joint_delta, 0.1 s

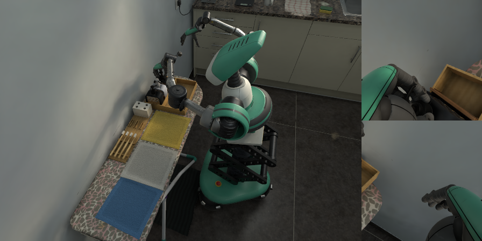R joints 111 100 -71 109 -89 78 -171, 463 -473 1005, 0 0 -100, 100 1 0, 96, tips 15 -12 123, 21 105 125, 3 106 126, -13 107 122, -28 105 102. L joints 111 -13 -91 56 69 -65 48, 590 -230 894, 1 2 -100, -89 46 0, 20, tips 15 -29 124, 22 -59 125, 4 -69 124, -12 -63 122, -27 -62 109. Torso joints 148. Base. Camera 48 923 1903, 23 -61 -76, -95 -30 -5

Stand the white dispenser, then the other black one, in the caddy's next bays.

Rt500500500i500501500m500500500r500500500l500499500 L495499497499496503502485t498473490i499511496m501512496r501506498 B500500500
